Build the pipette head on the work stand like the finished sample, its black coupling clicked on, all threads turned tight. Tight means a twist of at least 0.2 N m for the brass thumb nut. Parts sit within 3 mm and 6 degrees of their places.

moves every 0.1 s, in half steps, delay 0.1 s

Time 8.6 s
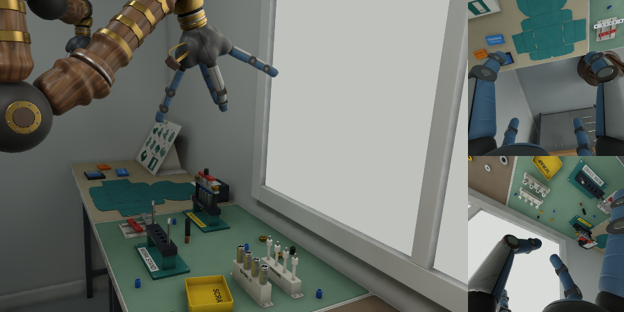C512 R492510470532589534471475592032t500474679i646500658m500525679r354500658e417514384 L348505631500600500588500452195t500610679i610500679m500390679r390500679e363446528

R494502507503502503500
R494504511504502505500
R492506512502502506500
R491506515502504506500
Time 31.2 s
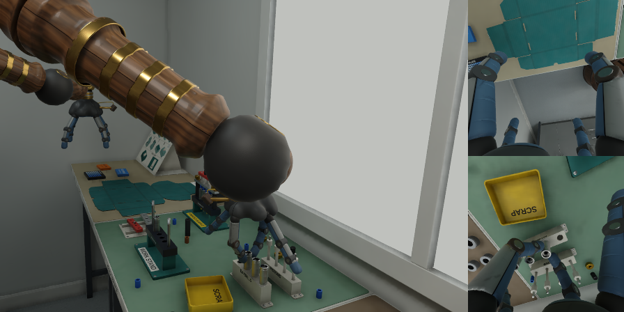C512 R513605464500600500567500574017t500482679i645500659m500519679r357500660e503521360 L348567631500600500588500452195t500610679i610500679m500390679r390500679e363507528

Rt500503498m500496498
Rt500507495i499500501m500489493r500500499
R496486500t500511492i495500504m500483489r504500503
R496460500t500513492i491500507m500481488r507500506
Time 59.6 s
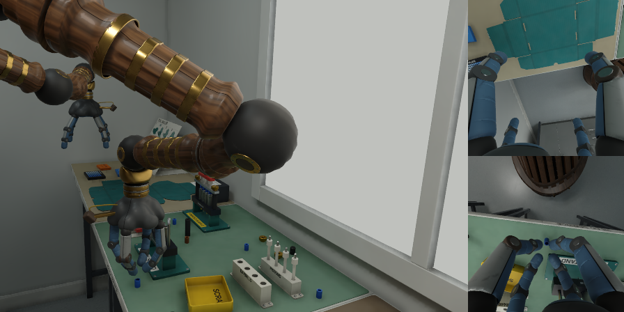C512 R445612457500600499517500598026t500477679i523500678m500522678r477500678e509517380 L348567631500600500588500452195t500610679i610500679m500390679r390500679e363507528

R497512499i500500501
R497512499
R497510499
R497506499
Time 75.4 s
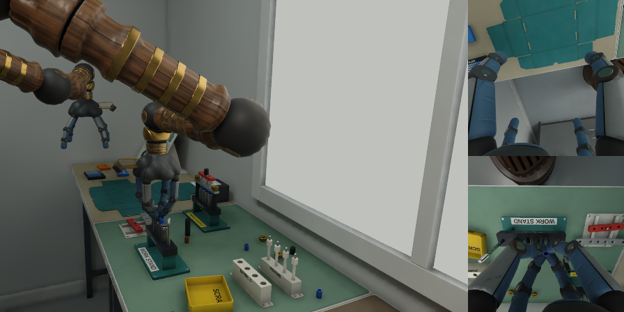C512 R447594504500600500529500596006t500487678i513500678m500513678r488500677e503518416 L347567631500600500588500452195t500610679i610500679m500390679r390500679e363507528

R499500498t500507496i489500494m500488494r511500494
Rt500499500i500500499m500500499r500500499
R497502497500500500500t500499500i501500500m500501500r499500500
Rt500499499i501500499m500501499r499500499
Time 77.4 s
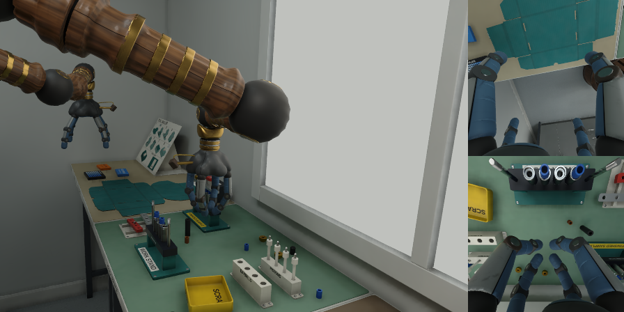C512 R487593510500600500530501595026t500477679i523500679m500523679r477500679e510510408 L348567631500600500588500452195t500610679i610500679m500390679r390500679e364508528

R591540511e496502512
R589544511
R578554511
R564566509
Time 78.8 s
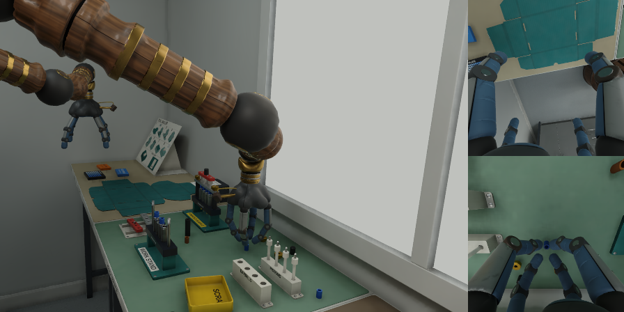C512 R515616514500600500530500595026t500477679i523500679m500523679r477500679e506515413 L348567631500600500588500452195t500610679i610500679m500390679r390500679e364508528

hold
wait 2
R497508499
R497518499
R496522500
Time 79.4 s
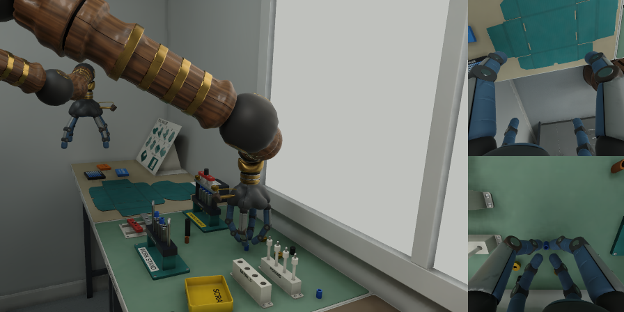C512 R515618514500600500530500595026t500477679i523500679m500523679r477500679e505516414 L348567631500600500588500452195t500610679i610500679m500390679r390500679e364508528

R496518500
R495510498
R497502499
hold
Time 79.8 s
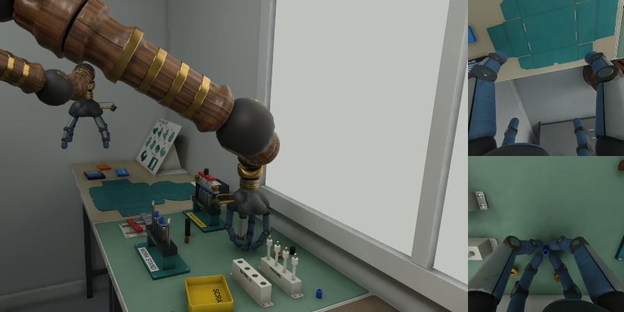C512 R515621514500600500530500595026t500477679i523500679m500523679r477500679e504518414 L348567631500600500588500452195t500610679i610500679m500390679r390500679e364508528

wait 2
Rt500505500i495500500m500495500r505500500
hold
Rt500505500i495500500m500495500r505500500
Rt500505500i494500500m500495500r505500500
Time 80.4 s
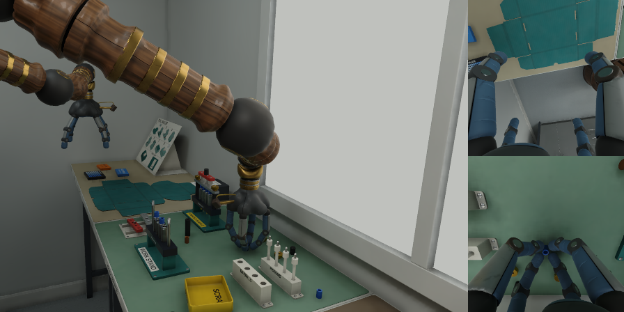C512 R515621514500600500530500595018t500481679i519500679m500519679r480500679e504518414 L348567631500600500588500452195t500610679i610500679m500390679r390500679e364508528

Rt500505500i494500500m500495500r505500500
Rt500505500i494500500m500495500r505500500
Rt500501500i494500500m500499500r506500500
Rt500503498i494500497m500494497r506500497
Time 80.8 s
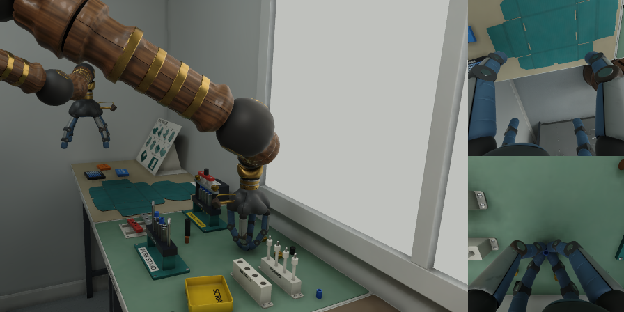C512 R515621514500600500530500595011t500486680i515500680m500516680r484500680e504518414 L348567631500600500588500452195t500610679i610500679m500390679r390500679e364508528

Rt500509495i486500491m500486492r513500492
Rt500514491i479500485m500479487r520500486
R495484498i479500486m500479487r521500486
R492458497
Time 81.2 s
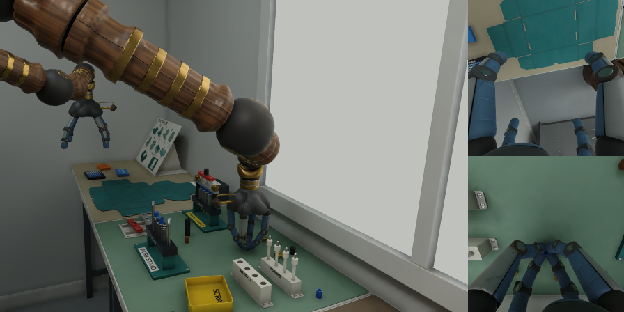C512 R515621514500600500530500595008t500487678i513500679m500514679r486500679e504518414 L348567631500600500588500452195t500610679i610500679m500390679r390500679e364508528

R481434495e516472496
R461416490e520466485
R438414484e517472484
R418424479e512482487
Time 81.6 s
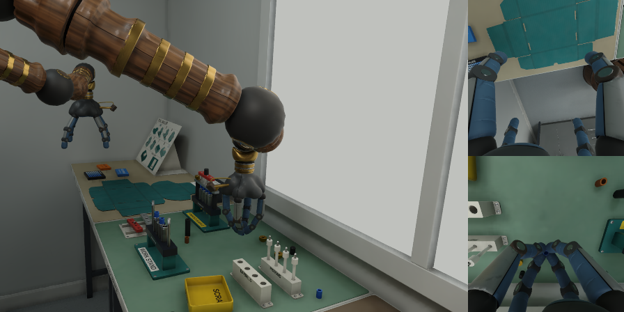C512 R509606512501600501530499595008t500487678i513500679m500514679r486500679e508513410 L348567631500600500588500452195t500610679i610500679m500390679r390500679e364508528

R407438478e506490493
R400450478e501498497
R395460476e499502503
R393466475
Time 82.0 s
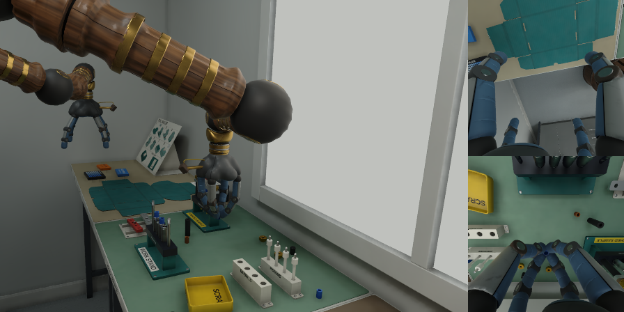C512 R489593508501600501530499595008t500487678i513500679m500514679r486500679e511510405 L348567631500600500588500452195t500610679i610500679m500390679r390500679e364507528

R393470475
R390474474
R390480474e488514524
R393490475e486514529
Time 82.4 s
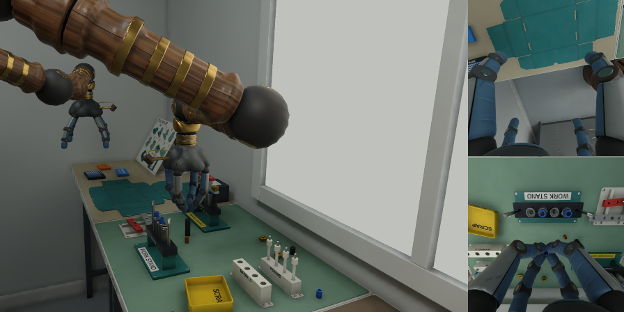C512 R463586501501600501530499595008t500487678i513500679m500514679r486500679e509513407 L348567631500600500588500452195t500610679i610500679m500390679r390500679e364507528

R414504479
R445522488
R474524493
hold
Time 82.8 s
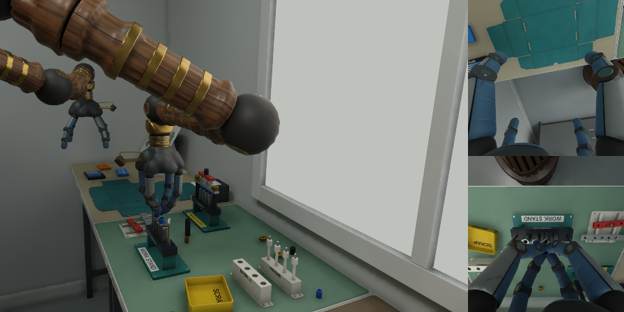C512 R450589498501600500530500595008t500487678i513500679m500514679r486500679e506516410 L348567631500600500588500452195t500610679i610500679m500390679r390500679e364507528

R497502497
hold
hold
hold
R499508498t500519488i470500478m500470479r530500479
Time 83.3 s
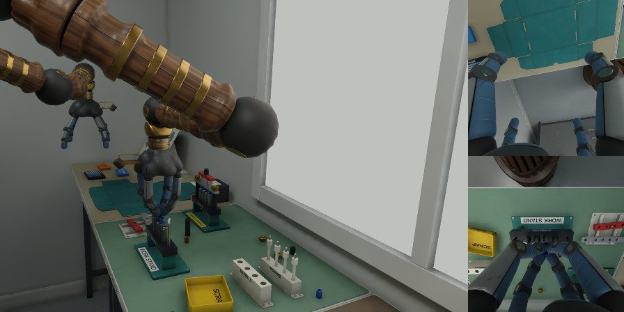C512 R450590498500600500530500595008t500487678i513500679m500514679r486500679e506517410 L348567631500600500588500452195t500610679i610500679m500390679r390500679e364507528

R498516496t500526482i461500468m500461469r538500469
R498522496t500526481m500461468r539500468
R499522498i461500468m500461469
R499526498r538500469
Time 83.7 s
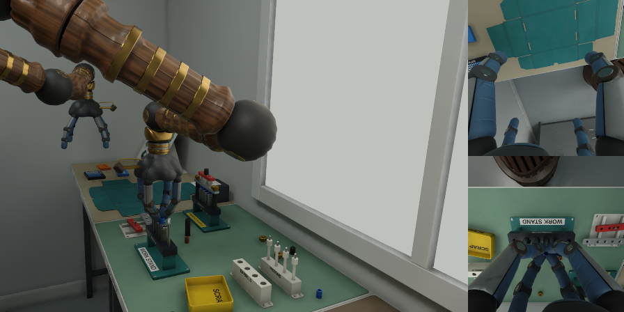C512 R450594498500600500530500595006t500488678i513500678m500513678r487500678e505519409 L348567631500600500588500452195t500610679i610500679m500390679r390500679e364507528

R499532498
R499532498
R499530498498498501500
hold
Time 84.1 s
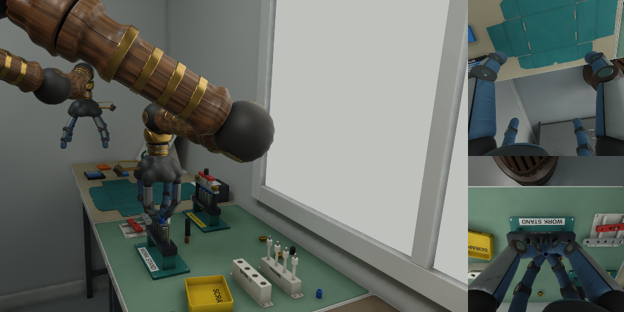C512 R450594498500600501529499596006t500488677i512500678m500513678r486500677e505519409 L347567631500600500588500452195t500610679i610500679m500390679r390500679e363507528

hold
R499514498
R499502498t500520487i469500478m500470479r530500479e502496506
R499500498t500507496i489500494m500489494r511500494
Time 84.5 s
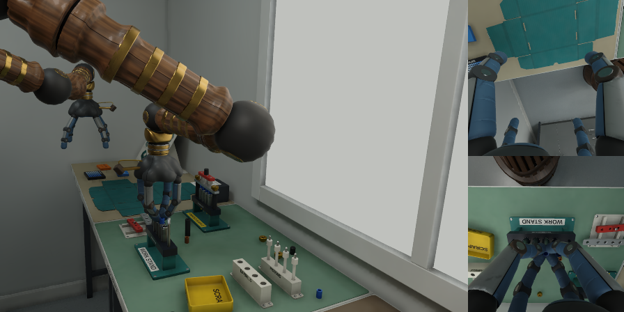C512 R450594498500600500529500596006t500487677i512500678m500513678r486500677e505519409 L348567631500600500588500452195t500610679i610500679m500390679r390500679e363507528

Rt500499500i500500499m500500499r500500499
Ri501500500m500501500r499500500
Rt500499499i501500499m500501499r499500499
Rt500498499i501500499m500502499r499500499
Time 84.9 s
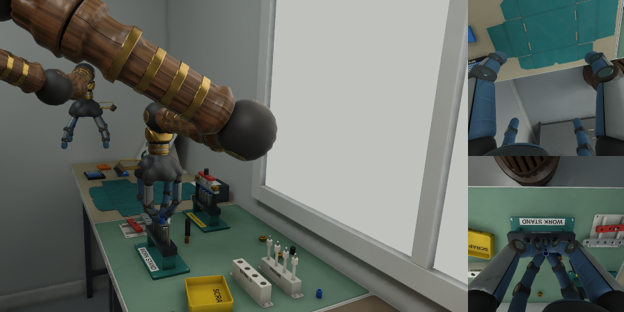C512 R450594498500600500529500596011t500485678i515500678m500516678r484500678e505519409 L348567631500600500588500452195t500610679i610500679m500390679r390500679e364507528

Ri501500499r499500499
Ri501500500m500501500r499500500
R499496498
R501476497t500501500
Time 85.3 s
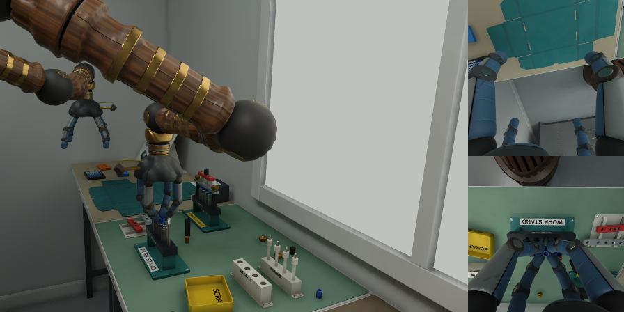C512 R450594498500600500529500596014t500483677i516500678m500517677r483500677e505519409 L348567631500600500588500452195t500610679i610500679m500390679r390500679e364507528

R507456495500502500500t500497500i505500500m500504500r497500500
R530448483500506500500t500495501i506500500m500505501r495500501
R558452472500512500500t500494502i506500501m500505501r495500501e524472458
R582462462500516500500i504500501r496500501e525472440
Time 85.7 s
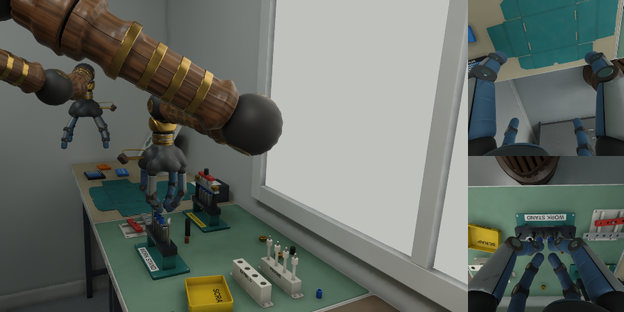C512 R455585496500600500532500595021t500480678i520500678m500520678r480500678e507516407 L348567631500600500588500452195t500610679i610500679m500390679r390500679e364507528

R593474458500516500500m500502501e521476429
R599482456500516500500t500499500e514480428
R601486457500518500500e511482431
R597492456498518501500e507484439
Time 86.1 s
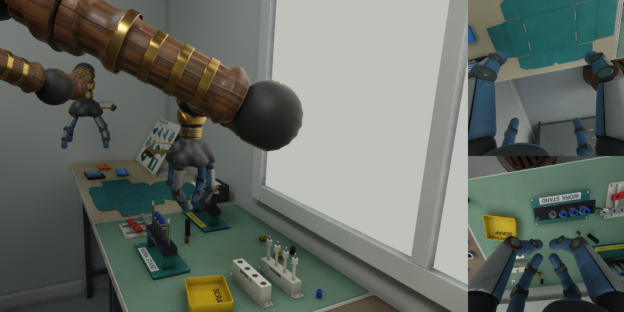C512 R479580486500600501545500589026t500477679i523500679m500523679r477500678e513509386 L348567631500600500588500452195t500610679i610500679m500390679r390500679e364507528

R597494456497518499500e505486442
R599494457499518498500e502486445
R597496456499518498500e500488452
R597498456499518498500e500488457
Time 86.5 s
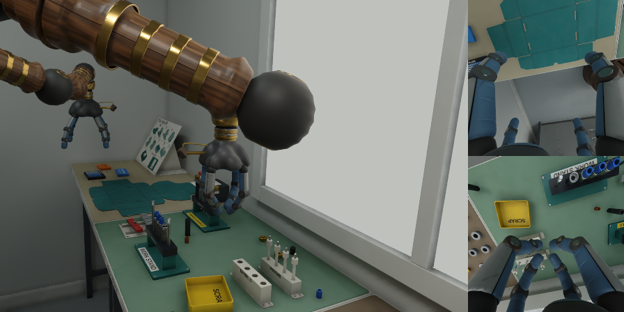C512 R499579478499600500556500583026t500477679i523500679m500523679r477500678e513507375 L348567631500600500588500452195t500610679i610500679m500390679r390500679e364507528

R599502457499518498500e499488460
R599506457499516498500e497490467
R597510456500516500500e496496474
R595516457500518500500e495498478
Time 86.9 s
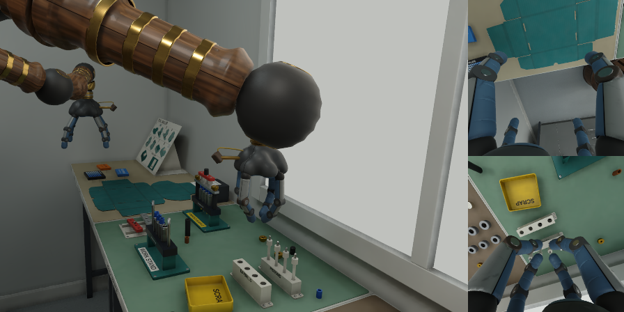C512 R521580468499600500566501575026t500477679i523500679m500523679r477500678e513504365 L348567631500600500588500452195t500610679i610500679m500390679r390500679e363507528

R593524458501518497500e497502486
R589534459500516496500e497504493
R586546461499516498500
R577560467499514498500
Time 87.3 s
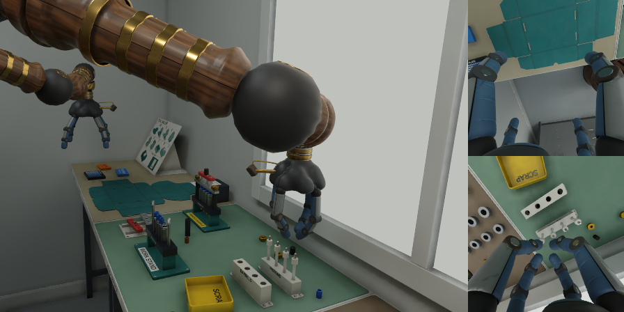C512 R542587459499600500575501566026t500477679i523500679m500523679r477500678e512504360 L348567631500600500588500452195t500610679i610500679m500390679r390500679e363508528

R564574472501512497500
R547588479501508497500e490534523
R533594485500506496500e491534530
R516580491
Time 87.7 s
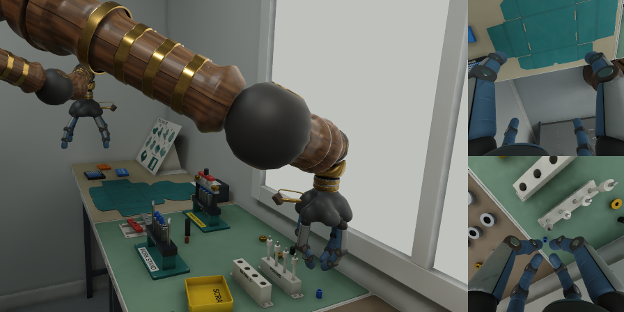C512 R556605454499600500581501559026t500477679i523500679m500523679r477500678e509510362 L348567631500600500588500452195t500610679i610500679m500390679r390500679e363507528

R503560497499502498500
R498532501
R496510502501500497500
hold
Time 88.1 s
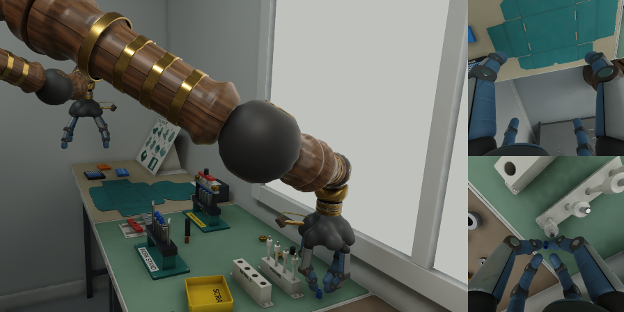C512 R558616453499600500581501558026t500477679i523500679m500523679r477500678e507516366 L348567631500600500588500452195t500610679i610500679m500390679r390500679e363507528

hold
hold
hold
R496516500
R495532498
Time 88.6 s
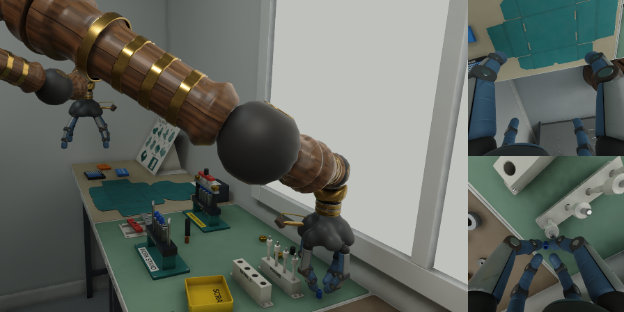C512 R558617453500600500581500558026t500477679i523500679m500523679r477500678e507517366 L348567631500600500588500452195t500610679i610500679m500390679r390500679e363507528

R495524498
hold
R497498499
hold
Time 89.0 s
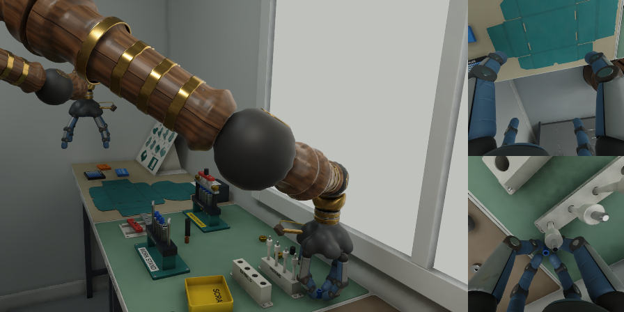C512 R558621453500600500581500558026t500477679i523500679m500523679r477500678e506519367 L348567631500600500588500452195t500610679i610500679m500390679r390500679e363507528

hold
Rt500502500i498500500m500497500r502500500
Rt500504500i495500500m500495500r504500500
Rt500504500m500495500
Rt500505500i495500500m500495500r504500500
Rt500504500i495500500m500494500r504500500
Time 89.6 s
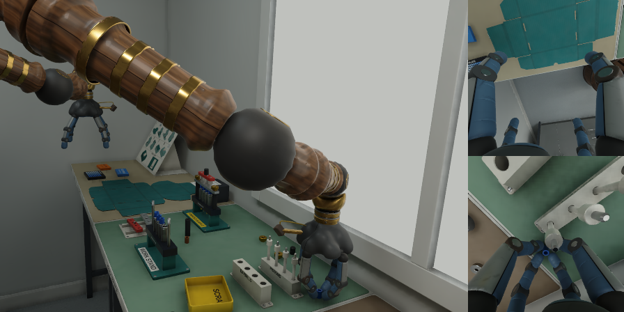C512 R558621453500600500581500558019t500480679i520500679m500519679r480500679e506519367 L348567631500600500588500452195t500610679i610500679m500390679r390500679e363507528

Rt500504500i495500500m500494500r504500500
Rt500505500i495500500m500494500r505500500
Rt500499500i494500500m500499499r505500500
Rt500501499i498500499m500496498r501500499
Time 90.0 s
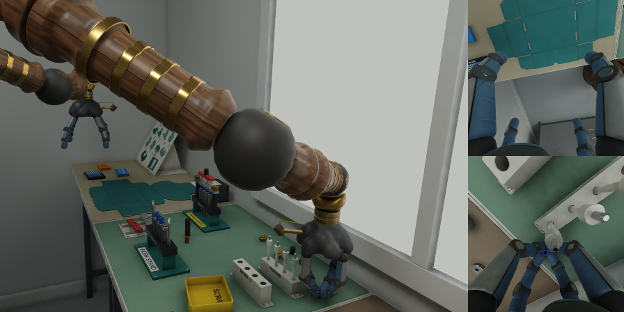C512 R558621453500600500581500558011t500484679i515500679m500515680r484500679e506519367 L348567631500600500588500452195t500610679i610500679m500390679r390500679e363507528

Rt500507496i490500494m500488494r509500495
Rt500513493i483500489m500481489r516500490
Rt500515491i479500486m500478486r520501487
R496494500t500514492i480500487
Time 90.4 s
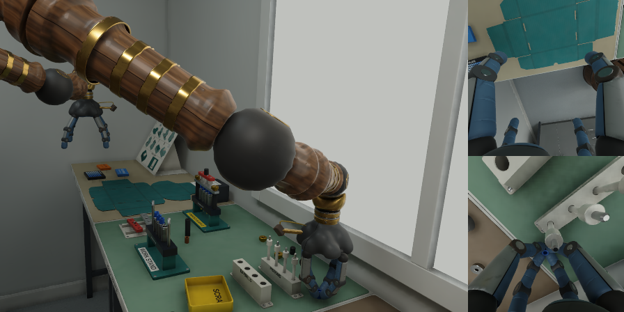C512 R558621453500600500581500558009t500485679i513500679m500513680r485500679e506519367 L348567631500600500588500452195t500610679i610500679m500390679r390500679e363507528

R496474500
R496448500r519500488e513474495
R491420499e519462488
R482402503500498500500e518460486
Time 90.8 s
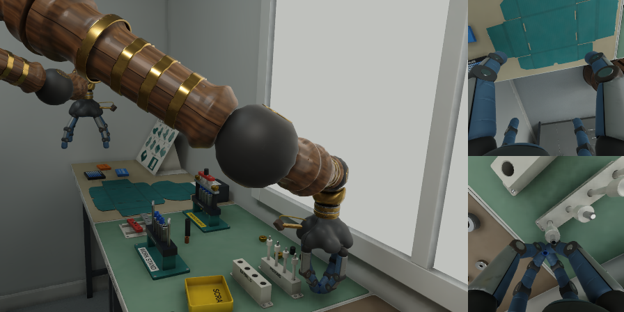C512 R557616453500600500581500558008t500485678i513500678m500513679r486500678e507516365 L348567631500600500588500452195t500610679i610500679m500390679r390500679e363507528

R469400508500494500500e516462487
R455404516498492501500e514464492
R436418522499488503500e512472497
R420436526499486503500e510480503
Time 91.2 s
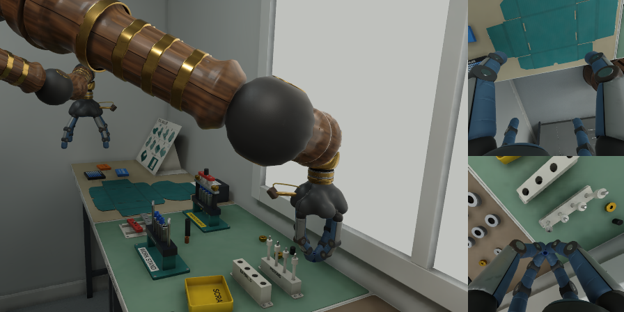C512 R551595455501600500579499561008t500485678i513500678m500513679r486499678e510508359 L348567631500600500588500452195t500610679i610500679m500390679r390500679e363507528

R411456530501484502500e506492509
R403470533501482502500e504498516
R399478533498482501500e505502522
R397482533498482501500e507504527
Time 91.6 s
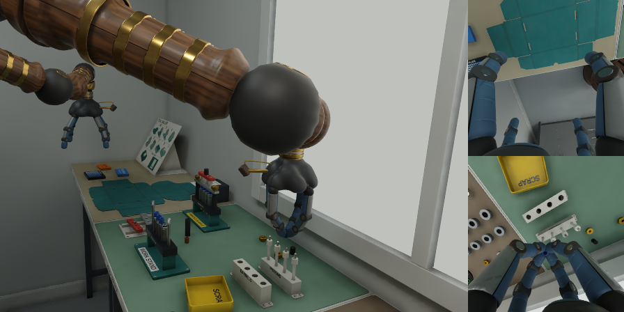C512 R533585461500600500571499570008t500485678i513500678m500513679r486499678e511505358 L348567631500600500588500452195t500610679i610500679m500390679r390500679e363507528

R397482533501482502500e506504532
R400480534501482502500
R399480533499482503500
R399482533499480503500
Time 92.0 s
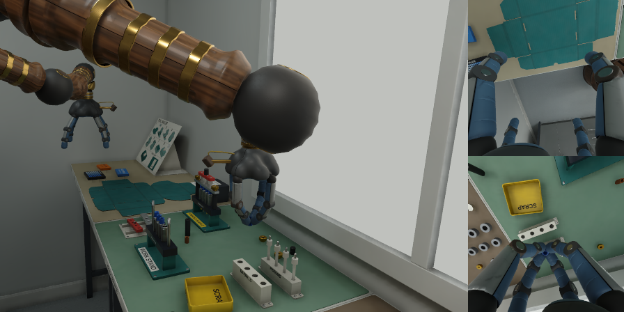C512 R511581468501600500561499579008t500485678i513500678m500512679r486499678e512506363 L348567631500600500588500452195t500610679i610500679m500390679r390500679e363507528

R399484533501480502500e507504555
R397488533500482500500e507504560
R397492533500482500500e504510568
R399496533501482502500e499514572
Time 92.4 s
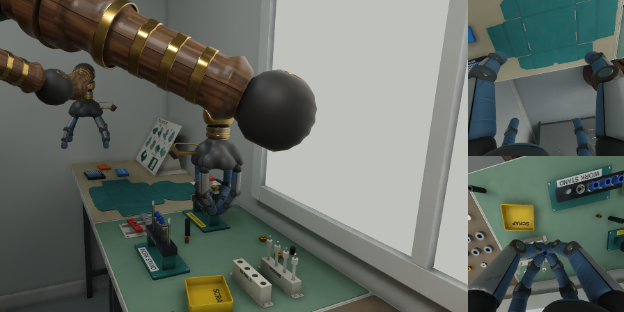C512 R489578475501600500549500587008t500485678i513500678m500512679r486499678e513507374 L348567631500600500588500452195t500610679i610500679m500390679r390500679e363507528

R399502533501482502500e495518573
R401512532501482502500e490520577
R410530528501484502500
R425544524500486500500
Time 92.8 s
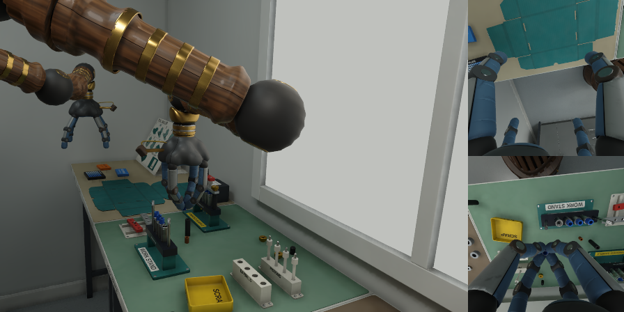C512 R467579483500600500536500593008t500485678i513500678m500512679r486499678e512510389 L348567631500600500588500452195t500610679i610500679m500390679r390500679e364508528

R452548515500492500500
R478544505
R493528499
hold
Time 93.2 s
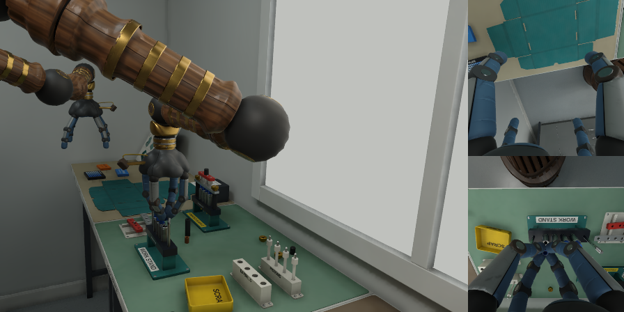C512 R456589487500600499530500595008t500485678i513500678m500512679r486499678e509517397 L348567631500600500588500452195t500610679i610500679m500390679r390500679e364508528

hold
R497498499500498500500
hold
hold
